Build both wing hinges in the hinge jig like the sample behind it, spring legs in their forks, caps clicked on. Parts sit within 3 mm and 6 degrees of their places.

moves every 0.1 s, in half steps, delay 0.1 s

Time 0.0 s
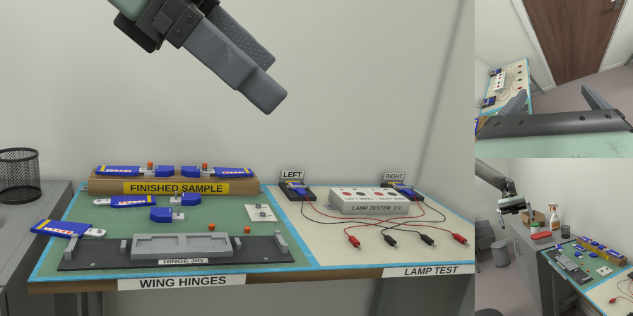C518 R510507327581558508499514401110e443428246

hold
B505500500
B518500500
B533500500
B543500500
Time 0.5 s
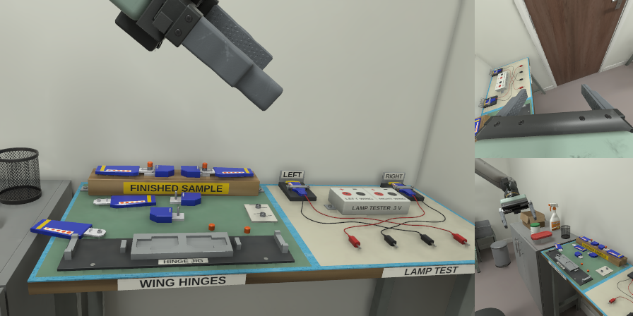C518 R509507331581558508499515401110e443428249

B542500500
B531500500
B514500500
hold
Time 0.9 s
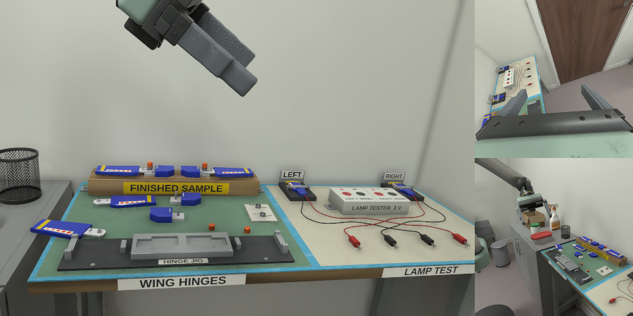C518 R506507348581558507499514401110e439428267

hold
hold
hold
hold
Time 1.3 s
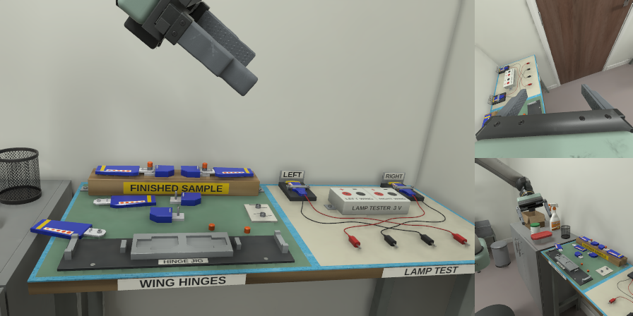C518 R506507347581558508499514401110e439428266

R494514514499498503460
R485528532497498504460
R477546552496496506460
R470558565496496509480
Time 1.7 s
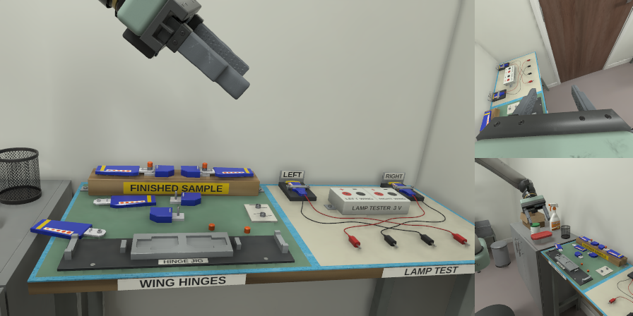C518 R503513354579561508501513401056e440429274

R466566571496494509500
R465568576496494509500
R465568576496494509500
R465568574496494509500
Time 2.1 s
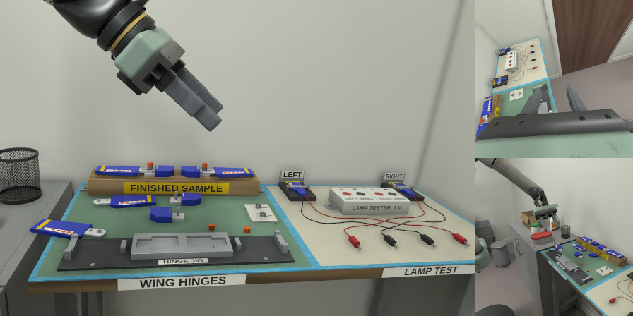C518 R496528370574566508503509400050e442436292

R465566574496494511500
R465566574495494512500
R465568574494492510500
R465566574496492509500
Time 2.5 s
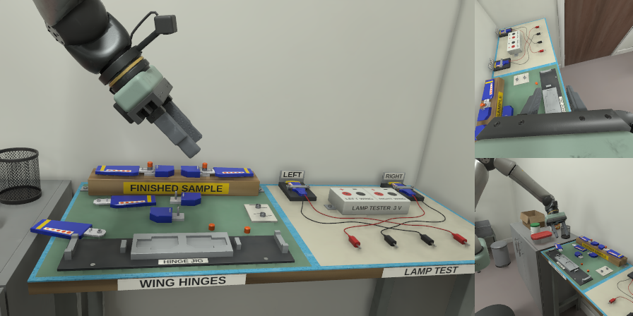C518 R489541384569572508507505400050e443443305

R465566574496494509500
R466566575496494509500
R464568574496494511500
R465566572496494511500
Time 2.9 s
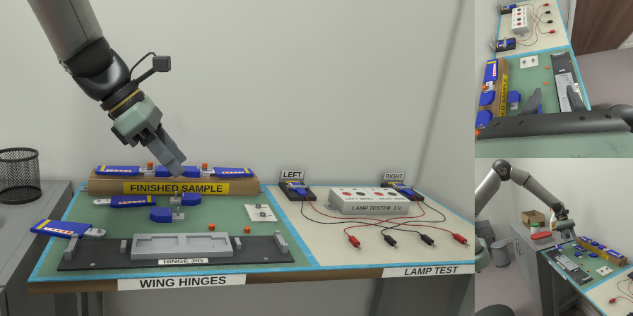C518 R481558403563577508511502401050e444459324

R468560565497494508500
R473550558497494508500
R482534540498496505500
R489522523499498503500
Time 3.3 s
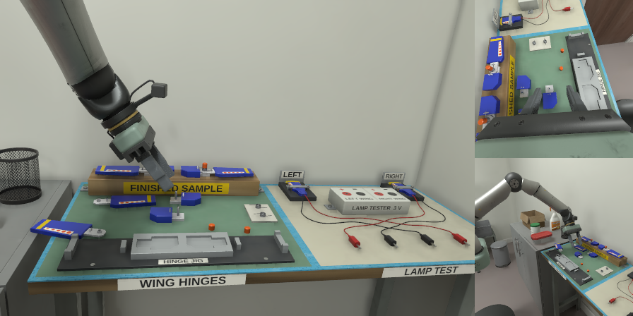C518 R475569415558581508514500401050e444473334

R494510510
hold
hold
hold
hold
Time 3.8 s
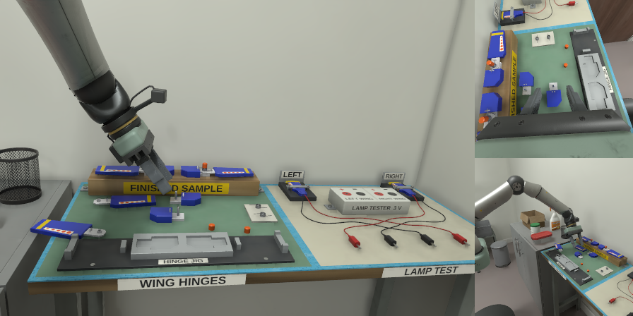C518 R474570416558581509515500401050e444474335

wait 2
R499512503
R499528503
R500544504500498500500e506524512
R502550504
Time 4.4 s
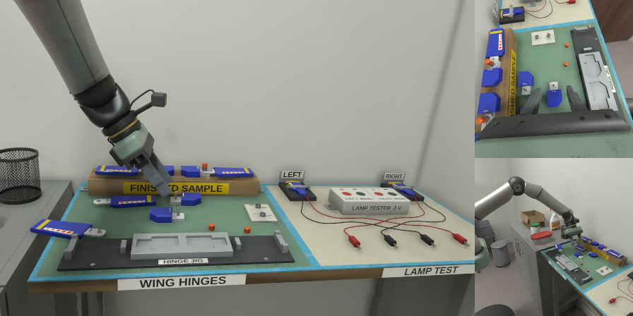C518 R474573417558581509515500401050e444476336

R502548504
R499540503
R500528500
R500518500
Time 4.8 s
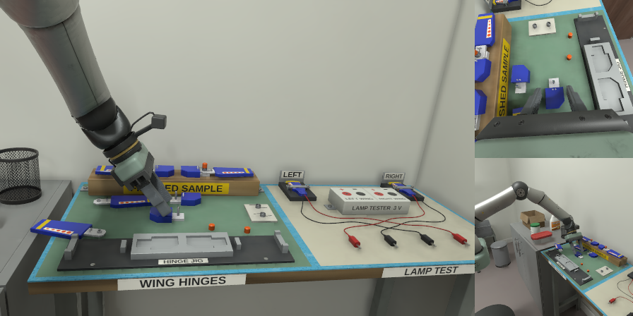C518 R474584417558581509516500401050e444483339

hold
hold
R500500500500500500460
R500500500500500500460
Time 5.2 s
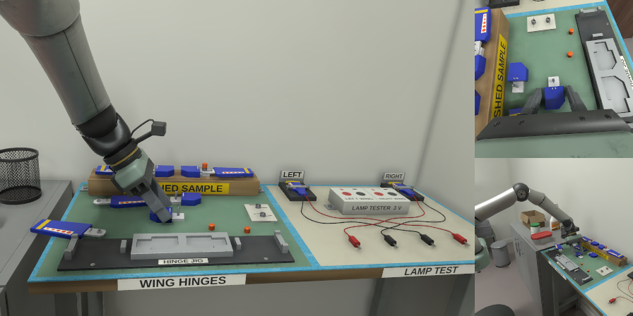C518 R474586417558581509516500401050e444483340

R500500500500500500460
hold
R500500500500500500460
R500500500500500500490
R500500500500500500490
R500500500500500500490
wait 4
R503480496
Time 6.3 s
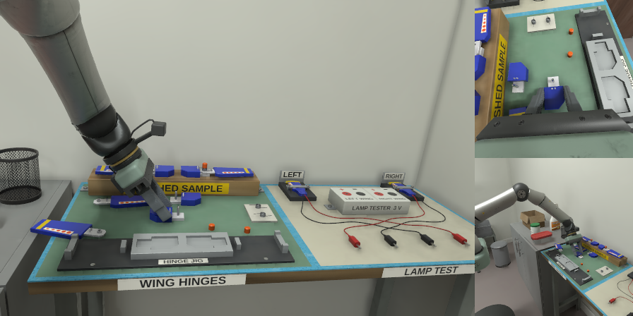C518 R474585417558581509516500401039e444483340

R509464491
R530466467500498500500
R551480441
R563490425501498502500
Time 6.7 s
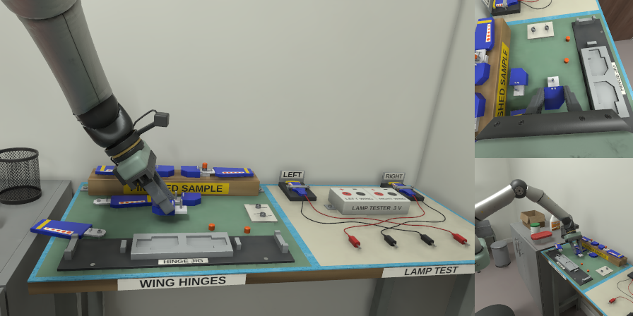C518 R479580412558581510517500401039e447474334

R567500424500498500500
R559504430
R549504442498498501500
R535502458
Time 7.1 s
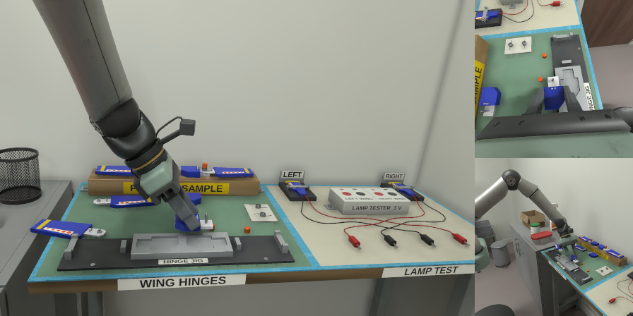C518 R492579396557581511518500402039e451465328

R523502475
R510500488
R503500496
hold
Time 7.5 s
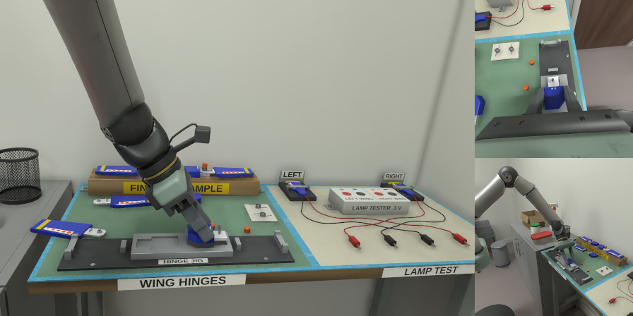C518 R496580391557582511519500402039e452464326

hold
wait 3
R500506500
R500512500
R500514500
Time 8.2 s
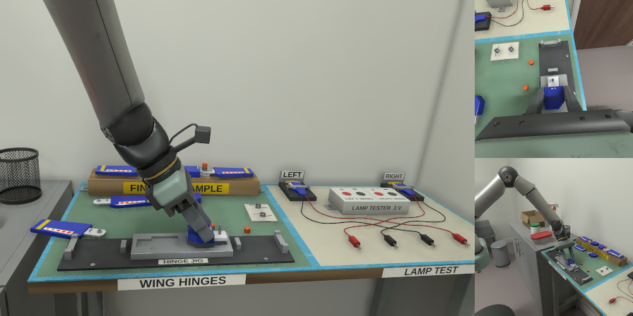C518 R496581391557582511519500402039e452464327

R500512500e504508504
R500508500e505506502
Re503502501
hold
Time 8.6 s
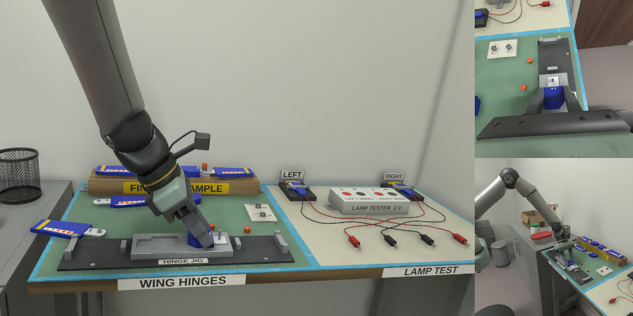C518 R496583391557581511519500402039e453466328

hold
R500502500500500500511
hold
hold
hold
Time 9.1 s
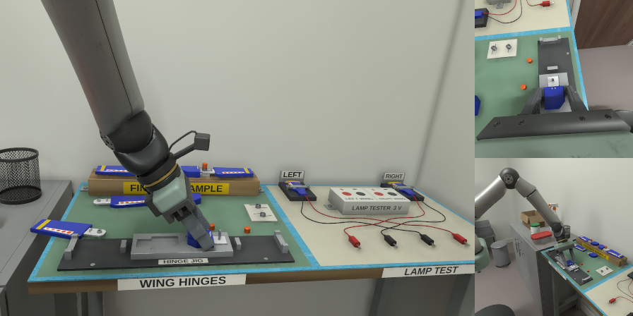C518 R496583391557581511519500402050e453466328

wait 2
R496482502
R488466508
R462472526500498500500
R435488544500496500482
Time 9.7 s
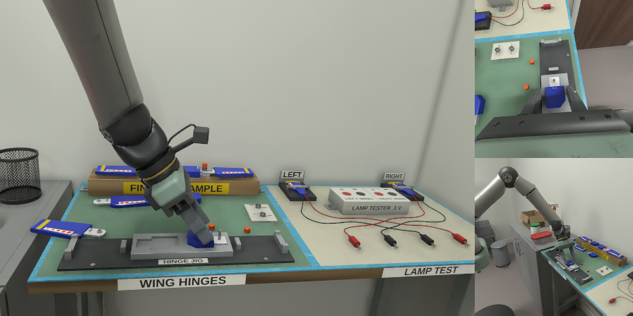C518 R495579392557581511519500402050e453464326

R419498552499496498500
R415500554502496499500
R416504556502496499500
R416502556500496500500
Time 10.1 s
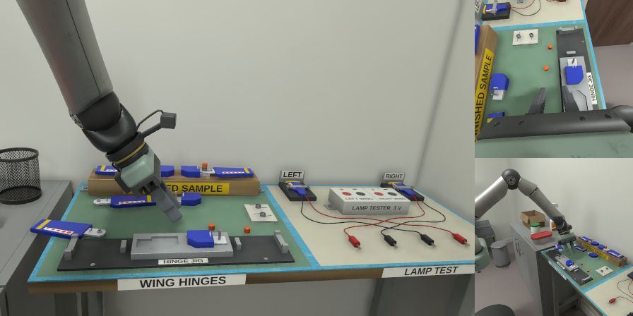C518 R477578404557581513522501402032e444469332

R414504557500496500500
R416502556500496500500
R416502556500496500500
R419502552502496499500
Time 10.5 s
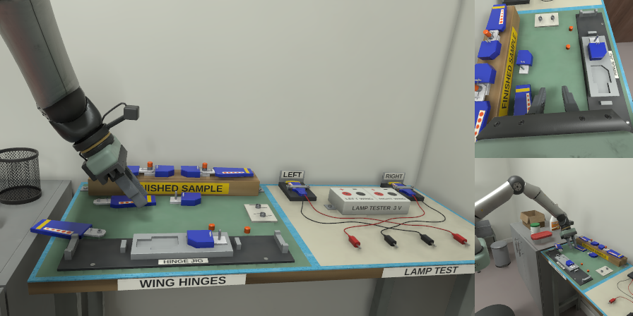C518 R458578417557581514525500403032e435478337

R426504549
R438502541500498500500
R456502529500498500500
R475500517
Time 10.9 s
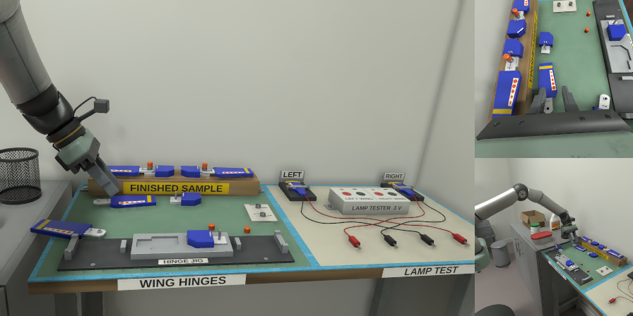C518 R443579427557581515526500404032e428487341

R488500508
hold
hold
hold
hold
